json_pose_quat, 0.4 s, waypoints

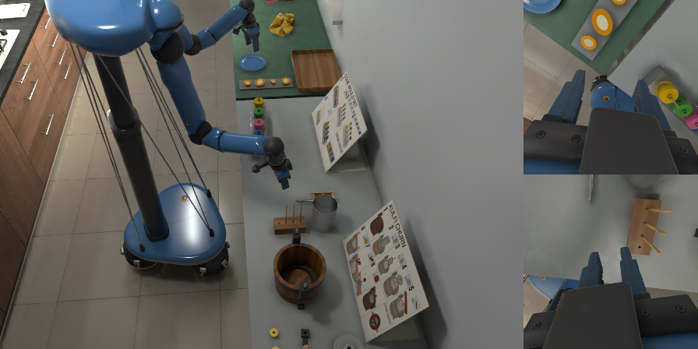R 390 -522 215, 21 0 -98, -4 -100 -1, 26. L 590 307 295, 12 2 -99, 18 -98 0, 63. Base. Camera -139 -1566 1587, 25 61 -75, 92 -38 0
{"right": {"position": [0.390, -0.522, 0.215], "rotation": [0.003, -0.994, 0.018, -0.107], "gripper": 0.026}, "left": {"position": [0.590, 0.307, 0.295], "rotation": [0.006, -0.994, -0.089, -0.061], "gripper": 0.063}, "base": [0.000, 0.000, 0.000]}

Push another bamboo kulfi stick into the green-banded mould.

{"right": {"position": [0.375, -0.590, 0.202], "rotation": [-0.001, -0.993, 0.031, -0.112]}}
